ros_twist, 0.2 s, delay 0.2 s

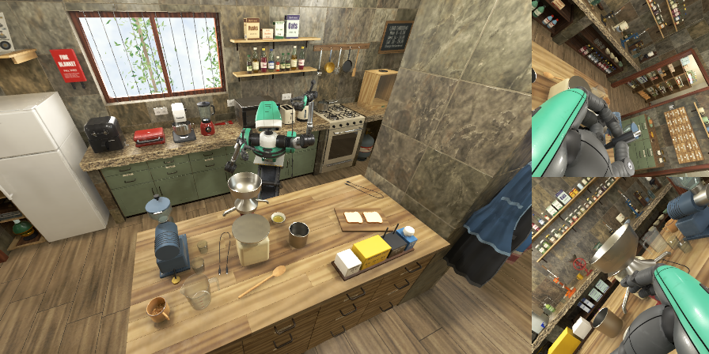R 458 -57 347, 44 89 -10, 90 -44 3, 96, tips 15 -12 123, 21 106 124, 4 106 125, -13 107 122, -28 104 102. L 423 194 719, 42 -91 4, -88 -39 27, 0, tips 18 -36 106, 19 -56 108, 6 -46 62, -10 -43 55, -22 -42 51. Base. Camera 1841 269 1155, -80 -13 -58, -16 99 0

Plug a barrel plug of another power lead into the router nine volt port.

right_twist: {linear: {x: 0.000, y: 0.000, z: 0.000}, angular: {x: 0.00, y: 0.00, z: 0.00}}
right_gripper: {position: 0.096}
right_thumb: {thumb_x: 0.000, thumb_y: 0.000, thumb_z: 0.000}
right_index: {index_x: 0.000, index_y: 0.000, index_z: 0.000}
right_middle: {middle_x: 0.000, middle_y: 0.000, middle_z: 0.000}
right_ring: {ring_x: 0.000, ring_y: 0.000, ring_z: 0.000}
right_little: {little_x: 0.000, little_y: 0.000, little_z: 0.000}
left_twist: {linear: {x: -0.003, y: 0.003, z: -0.001}, angular: {x: 0.00, y: 0.00, z: 0.00}}
left_gripper: {position: 0.000}
left_thumb: {thumb_x: -0.010, thumb_y: 0.040, thumb_z: 0.030}
left_index: {index_x: -0.010, index_y: -0.040, index_z: 0.030}
left_middle: {middle_x: 0.000, middle_y: 0.000, middle_z: -0.005}
left_ring: {ring_x: 0.002, ring_y: -0.003, ring_z: -0.006}
left_little: {little_x: -0.002, little_y: 0.000, little_z: -0.006}
cmd_vel: {linear: {x: 0.000, y: 0.000}, angular: {z: 0.00}}
